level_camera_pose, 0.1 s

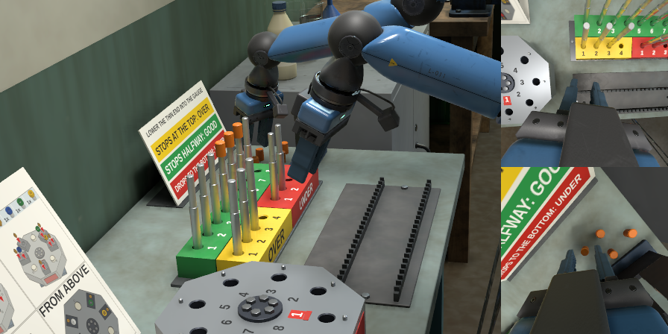R -41 626 1697, -18 96 23, 79 0 61, 38. L 44 478 1170, -35 91 20, 49 0 87, 28. Base. Camera 681, -3 37 93, 100 8 0
R490657674482596523579500561038 L511619542465591520549500587028 B500500500

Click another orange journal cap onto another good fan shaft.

hold
